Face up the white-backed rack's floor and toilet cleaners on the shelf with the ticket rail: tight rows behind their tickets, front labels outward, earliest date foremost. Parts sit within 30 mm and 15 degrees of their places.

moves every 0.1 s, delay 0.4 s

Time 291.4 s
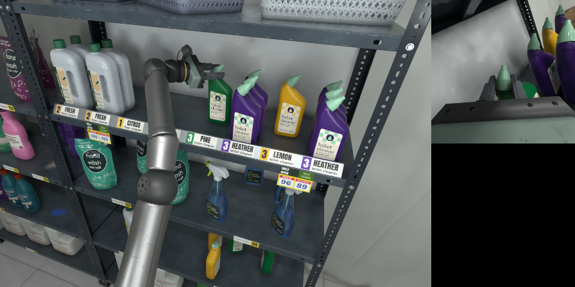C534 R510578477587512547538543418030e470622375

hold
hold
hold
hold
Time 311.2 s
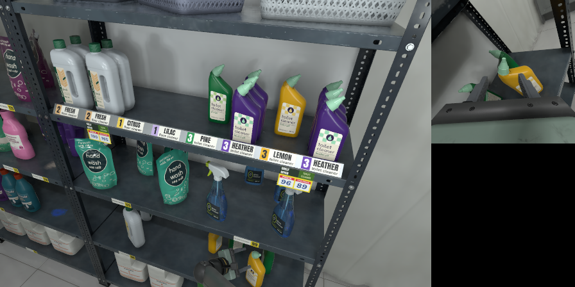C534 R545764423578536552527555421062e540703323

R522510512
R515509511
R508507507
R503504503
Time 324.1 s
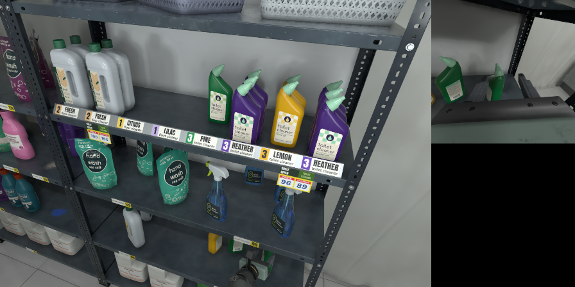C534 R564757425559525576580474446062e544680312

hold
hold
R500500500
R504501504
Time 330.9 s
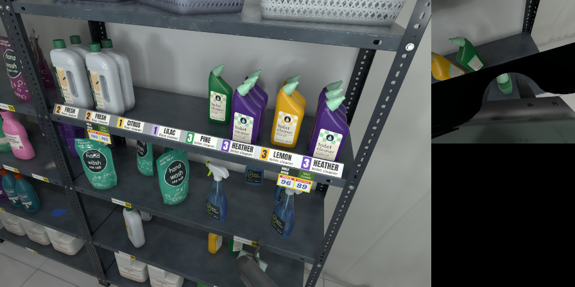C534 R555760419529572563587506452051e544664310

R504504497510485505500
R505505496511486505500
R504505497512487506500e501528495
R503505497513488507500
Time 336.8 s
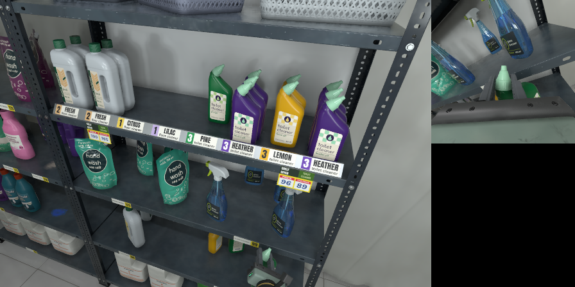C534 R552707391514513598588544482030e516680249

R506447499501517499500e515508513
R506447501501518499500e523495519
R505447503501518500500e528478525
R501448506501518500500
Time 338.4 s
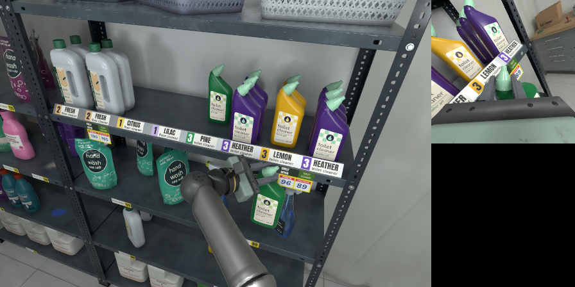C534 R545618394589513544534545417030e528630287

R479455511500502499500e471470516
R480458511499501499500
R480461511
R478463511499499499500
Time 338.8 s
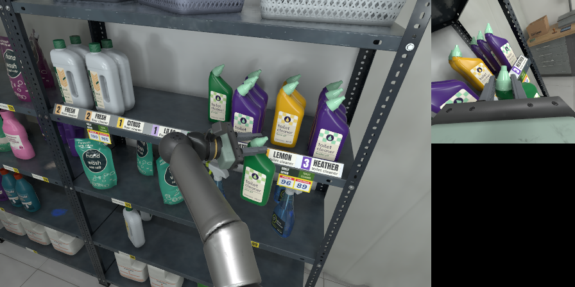C534 R536597397593513533525544414030e515609296

R477466513499498500500
R477470518500497500500
R476476525501496499500
R476483534502495499500
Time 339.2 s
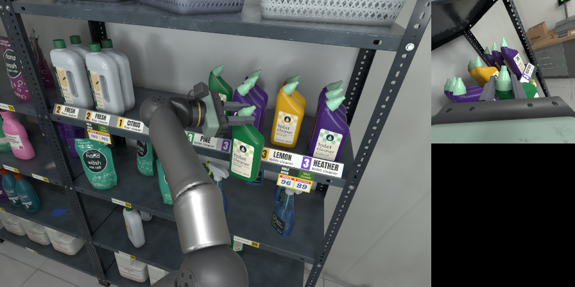C534 R526579402594513531523543413030e503598303

R475489542502494499500
R477495545501494499500
R479500545500494500500
R485503542500494500500
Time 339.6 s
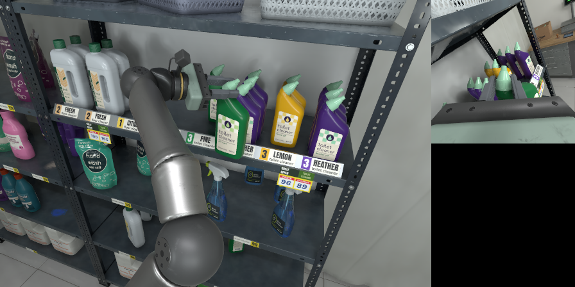C534 R515566410593513535526543414030e495591312

R491505539500495499500
R498510540500496499500
R502515542500496499500
R505519541500496499500
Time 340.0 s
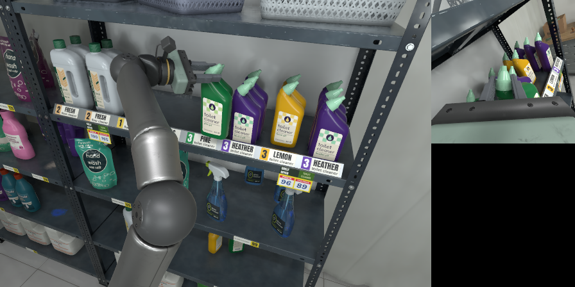C534 R505563429589513543533545417030e484586325

R507520537
R507519529500498500500e512511526
R504516519
R503510508
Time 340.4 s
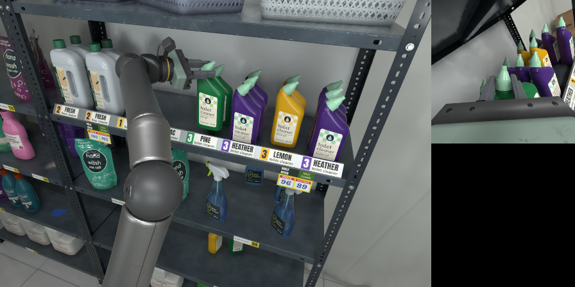C534 R502568447587512549539545420030e479586336

R500506502
R500504499
hold
R500500500
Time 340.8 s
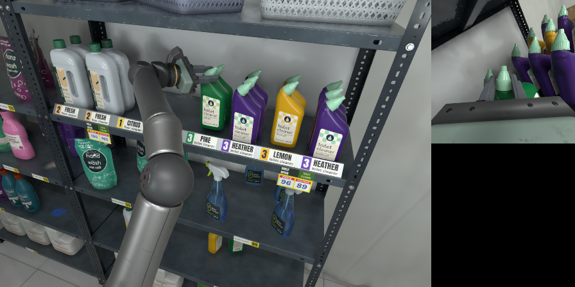C534 R504576460585512551541545421030e482591347

R500500500499500500500
hold
hold
R500501499500500500522
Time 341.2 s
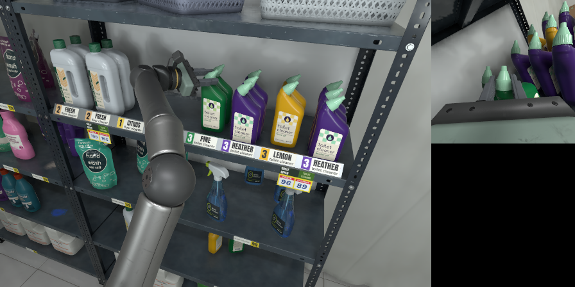C534 R504578460585512551541545421030e483591347

hold
hold
R500500501
hold
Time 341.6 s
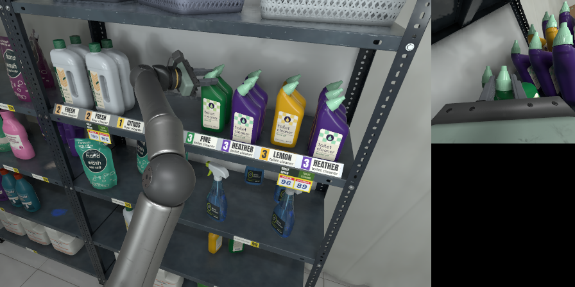C534 R504578461585512551542544421030e483591347

R501498499
R501495497
R494495495
R486497492
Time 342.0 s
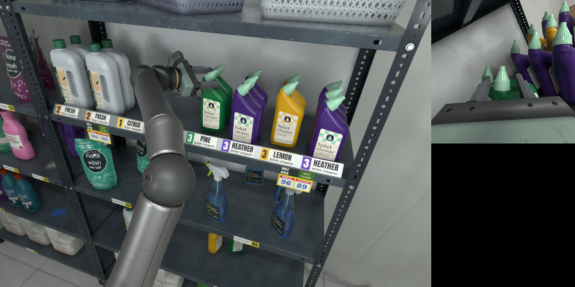C534 R504578460585512551542545421052e483591347

R480497490
R480497488
R483501485501499498500e494493483
R488507481502497496510e500494473
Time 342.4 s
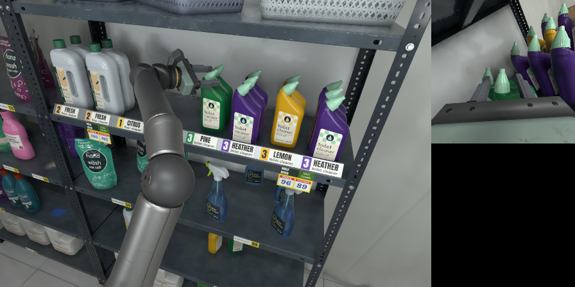C534 R503577459585512551542544421052e482590346

R498514478503494494500e513498467
R506520477505492492500e526504464
R515526474506491491500e537511462
R518529472506490490500e544519459
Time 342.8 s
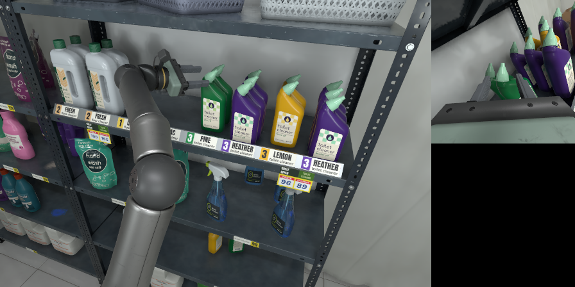C534 R495576453585510552543545421052e479587340

R521530470506488490500
R522530469505487490500
R522530468504487490500
R521530467502486491500
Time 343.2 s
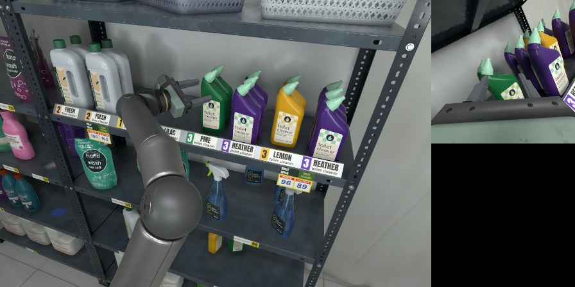C534 R497585443579497562557544430062e490589325

R519528468500486493500
R517525471499487494500
R513524477498488496500
R512523481497488498500
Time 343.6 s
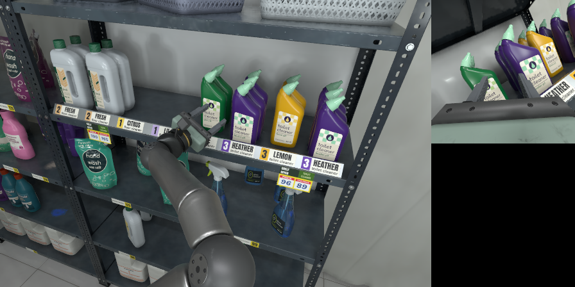C534 R507598429564480575575539447062e510603305

R512526484496487498500
R513531484494486499500
R512536485492487500500
R509541485491487500500
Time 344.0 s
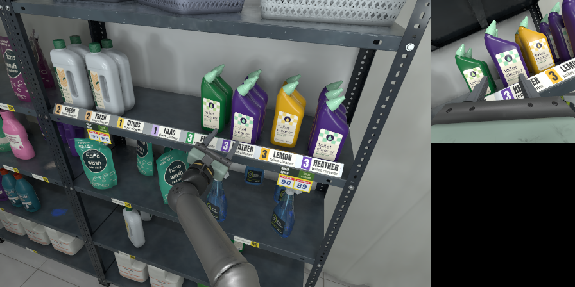C534 R515610416545475586588531463062e522624282

R507544487490489500500
R505544489490491500500
R503548492489492500500
R503553493488492500500
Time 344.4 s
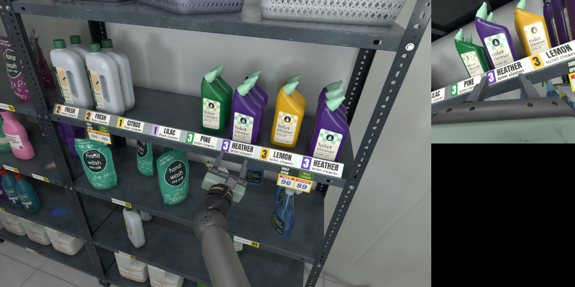C534 R520623409526482595594527479062e522641265

R502555494487493499500
R501556497487495499500
R500556498488496499500
R500555499488496499500
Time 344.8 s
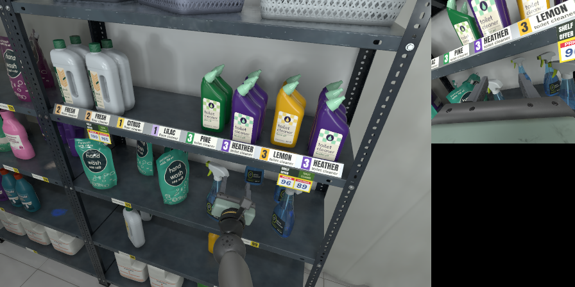C534 R523644404511497599597524490062e517648256

R499555501488497499500
R497555503489498498500
R497555504490499498500
R496554505490500498500e519506520
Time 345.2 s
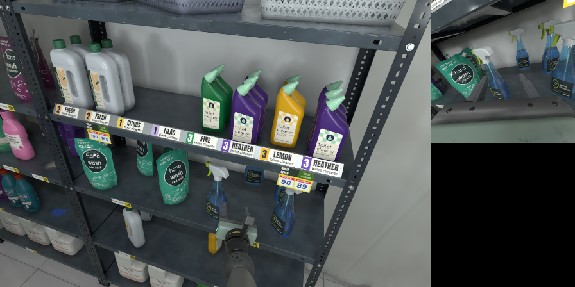C534 R523669403503515599598520494062e516648255

R495552508491501497500e521510523
R493548510493502497500
R493542512494503497500
R493537513495504497500
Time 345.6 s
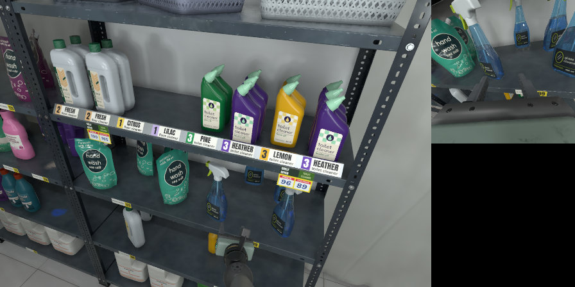C534 R522694403500531595599516495062e522648261

R494535517496504496500
R494534522497503495500
R494534527498503494500e521533539
R494533530499502494500e517537543
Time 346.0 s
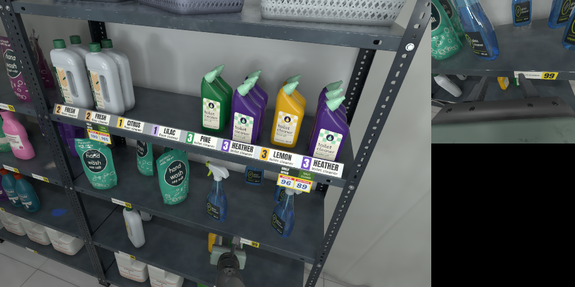C534 R519715408504541591599511491062e531655272

R495533534499501492500
R495533538500501491500e510541546
R495531538501500491500e505541543
R497529537501498491500e501535539
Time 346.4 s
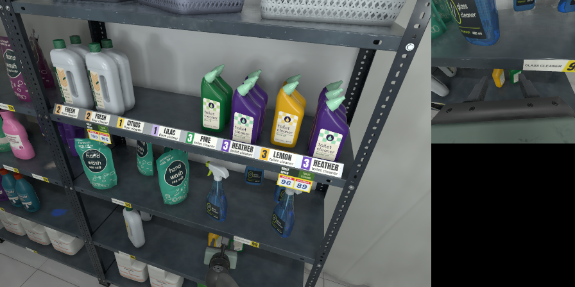C534 R516731417512544589599503486062e540668289

R498527539502497490500
R498526541502496490500
R499525542503495491500
R499524539504495491500
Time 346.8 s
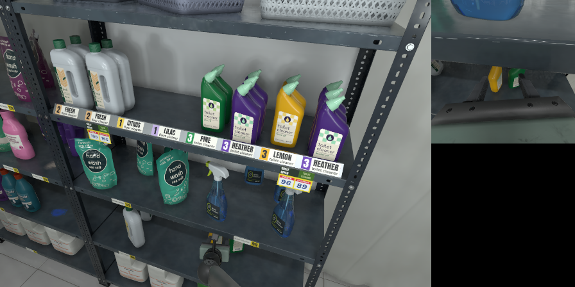C534 R514746434518541589598490485062e544685309

R499520530504497493500
R499514520503498496500e494511520
R500506510e498500513
Re500498504
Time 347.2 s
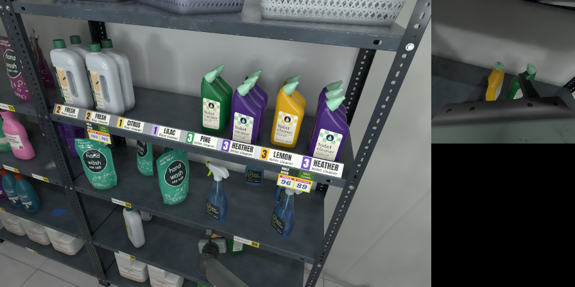C534 R512758452518535592597476490062e541698327

hold
hold
R502501510e499495513
R504503520e498490525
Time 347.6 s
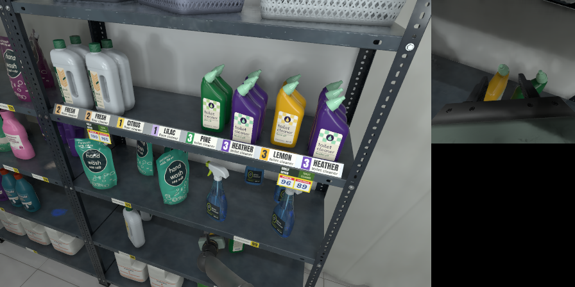C534 R511764462517529594595469493062e538704336

R505505527e495495528
R505506528
R505507525
R505508518
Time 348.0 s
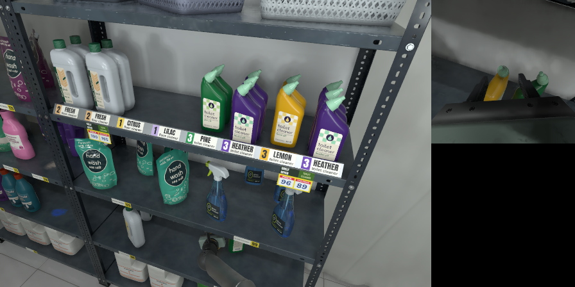C534 R512765465517529594595469493062e538703338

R504506510501501500500
R502504505e497500507
R500502502500500500500
R500501500
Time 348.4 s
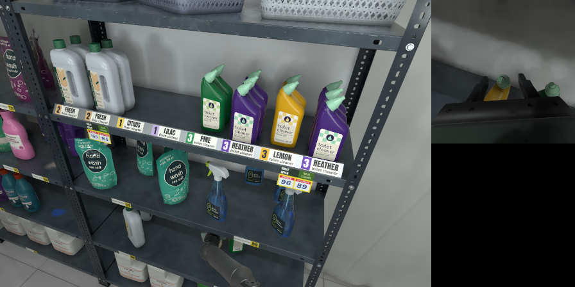C534 R514768476517529594595469493062e535703349

hold
R500500499500500500460
R500500500500500500460
R500500500500500500460
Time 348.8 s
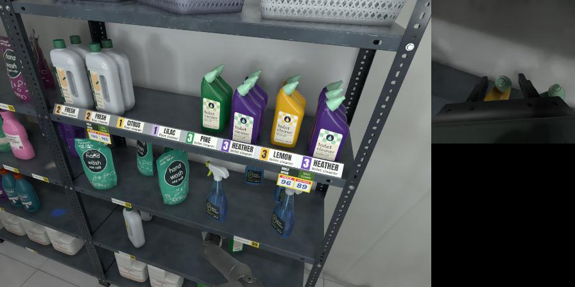C534 R514769478517529594595470492062e533704352

R500500500500500500471
R500499500
R500494500
R500489500
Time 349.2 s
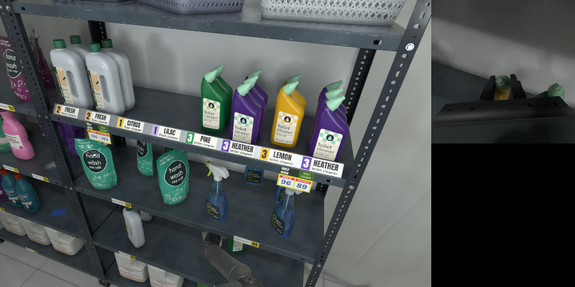C534 R514769478517529594595469492029e533704352

R500490500
R500495500
hold
hold
hold
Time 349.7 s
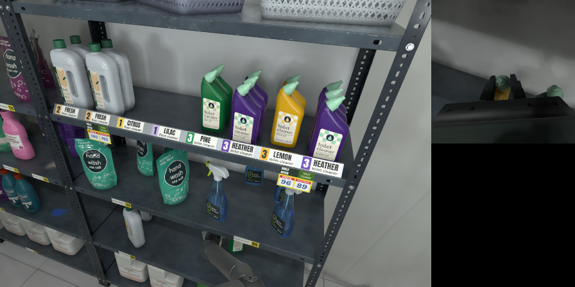C534 R514767478517529594595470492029e534702352

R500494497500503500500
R499489493500506499500
R497483488499508499500
R496479483497510500500e505482499
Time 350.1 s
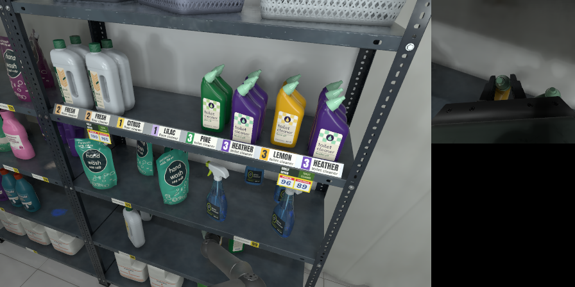C534 R514766478517529594595469492029e534701352

R498480481495504502500
R501485481495496504500
R503491482496489503500
R503496484497485502500
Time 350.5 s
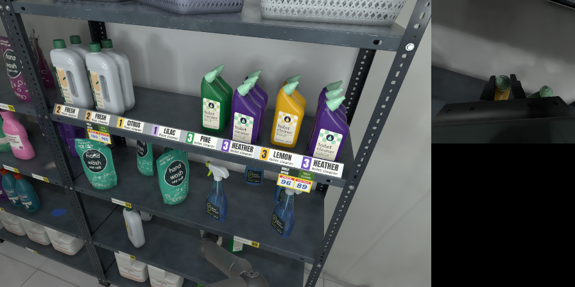C534 R514762475525529592594468485029e535697353

R504499485498484502500e508492471
R505501486498483502500e506502470
R505501486499483501500e505508467
R505501486499483501500e502518467
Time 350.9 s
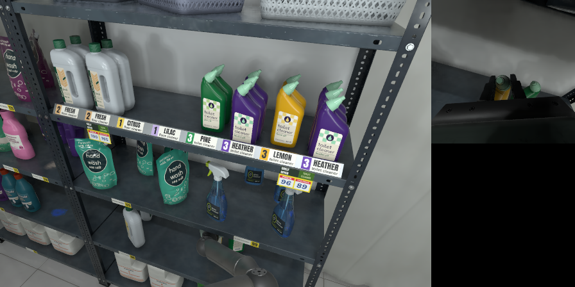C534 R514756467521537591595471490029e539686347

R506502485500483500500e499526467
R506502485501483500500
R506505484501483500500
R507506484502483500500
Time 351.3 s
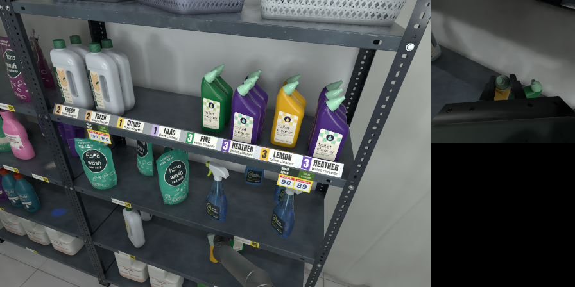C534 R516756461496540592595473516029e543686333

R508509483503483500500
R507512483504484501500e487534493
R506512484505486502500e490523500
R505511487506488502500e493516505
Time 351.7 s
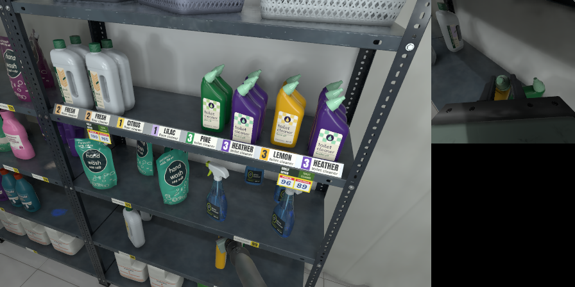C534 R519758454472540587588473540029e541700319

R504511490505491501500e495511507
R502511494503494501500e497507507
R501508497e499502505
R500506499e501499503
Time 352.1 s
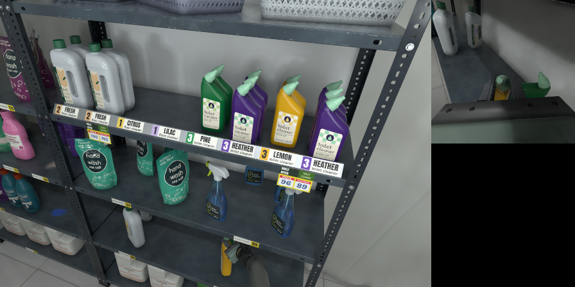C534 R523763447451534580576471558029e536715315

R500503499e503496503
R500501500e503496502
R500500500e502497502
hold
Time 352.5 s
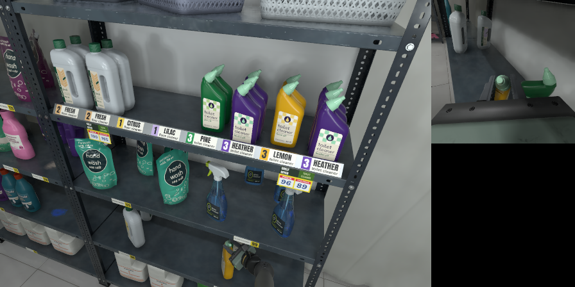C534 R524768444443529577571469564029e534719317

hold
hold
R500501500500500500522
hold
